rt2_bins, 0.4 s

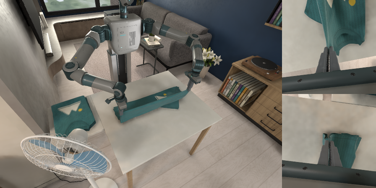R 633 -304 110, -8 1 -100, -100 5 8, 4. L 669 322 119, -3 0 -100, -100 5 3, 4. Base. Camera 1283 -526 968, -62 37 -70, 48 87 3

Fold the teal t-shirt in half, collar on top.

0 148 127 107 129 137 128 255 149 129 105 129 135 127 251 128 128 128
